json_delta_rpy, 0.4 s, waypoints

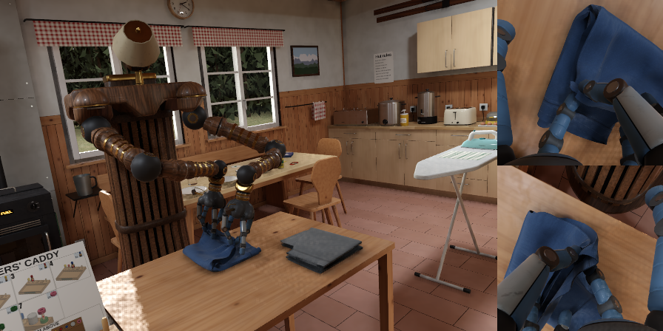R 337 118 888, -8 -29 -95, 25 92 -30, 0, tips 0 -9 180, 115 0 177, 0 10 179, -116 0 177. L 562 125 888, -8 -29 -95, -24 -92 30, 1, tips 0 10 179, 116 0 177, -1 -10 178, -116 0 177. Base. Camera 1796 -564 1481, -82 53 -20, 56 82 -10

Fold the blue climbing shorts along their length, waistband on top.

{"right": {"position": {"x": -0.7, "y": 12.0, "z": -17.3}, "rotation": {"roll": -2.4, "pitch": 0.5, "yaw": 0.0}, "thumb": {"thumb_x": 0.0, "thumb_y": 34.9, "thumb_z": -26.0}, "index": {"index_x": 0.1, "index_y": 0.0, "index_z": -0.1}, "middle": {"middle_x": -0.2, "middle_y": -43.0, "middle_z": -37.6}, "ring": {"ring_x": 0.4, "ring_y": 0.0, "ring_z": 0.2}}, "left": {"position": {"x": -0.9, "y": 11.5, "z": -17.5}, "rotation": {"roll": -0.2, "pitch": 0.1, "yaw": 0.1}, "thumb": {"thumb_x": 0.0, "thumb_y": -32.5, "thumb_z": -25.2}, "index": {"index_x": 0.7, "index_y": 0.0, "index_z": 0.3}, "middle": {"middle_x": 1.2, "middle_y": 41.6, "middle_z": -36.7}, "ring": {"ring_x": 0.1, "ring_y": 0.0, "ring_z": 0.0}}}
